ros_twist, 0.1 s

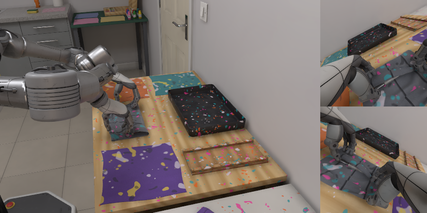R 533 -94 836, -13 17 -98, 99 0 -14, 39, tips 14 23 134, 25 78 135, 6 78 135, -12 79 131. L 589 53 844, -14 -18 -97, -99 0 14, 39, tips 14 -23 134, 25 -78 135, 7 -78 135, -11 -79 131. Base. Camera 524 -1008 1427, 17 85 -49, 97 -22 -4

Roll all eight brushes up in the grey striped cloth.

right_twist: {linear: {x: -0.004, y: -0.003, z: -0.002}, angular: {x: 0.00, y: 0.00, z: 0.00}}
right_gripper: {position: 0.039}
right_thumb: {thumb_x: 0.000, thumb_y: 0.000, thumb_z: 0.000}
right_index: {index_x: 0.000, index_y: 0.000, index_z: 0.000}
right_middle: {middle_x: 0.000, middle_y: 0.000, middle_z: 0.000}
right_ring: {ring_x: 0.000, ring_y: 0.000, ring_z: 0.000}
left_twist: {linear: {x: -0.049, y: 0.004, z: 0.001}, angular: {x: 0.00, y: 0.00, z: 0.00}}
left_gripper: {position: 0.039}
left_thumb: {thumb_x: 0.000, thumb_y: 0.000, thumb_z: 0.000}
left_index: {index_x: 0.000, index_y: 0.000, index_z: 0.000}
left_middle: {middle_x: 0.000, middle_y: 0.000, middle_z: 0.000}
left_ring: {ring_x: 0.000, ring_y: 0.000, ring_z: 0.000}
cmd_vel: {linear: {x: 0.000, y: 0.000}, angular: {z: 0.00}}
